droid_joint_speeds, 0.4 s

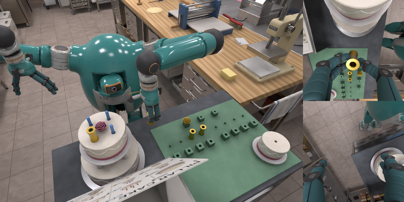R joints 107 96 -57 127 131 -107 -26, 260 -278 297, 0 0 -100, 0 100 0, 126, tips 0 -75 146, 12 74 147, -12 74 147. L joints 118 70 -83 107 -62 94 -102, 398 187 252, 0 1 -100, -96 -28 0, 17, tips 0 18 146, 12 -16 146, -12 -15 147. Torso joints 487. Base. Camera 854 168 786, -71 4 -71, 8 100 -2

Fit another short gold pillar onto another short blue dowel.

[0.01, 0.01, 0.01, 0.00, 0.01, -0.01, 0.01, 0.00, 0.000, 0.000, 0.000, 0.000, 0.000, 0.000, 0.000, 0.000, 0.000, 0.24, -0.48, 0.20, -0.54, 0.15, 0.32, -0.57, 0.98, 0.000, 0.000, 0.000, 0.000, 0.000, 0.000, 0.000, 0.000, 0.000, -0.002, 0.000, 0.000, 0.000]
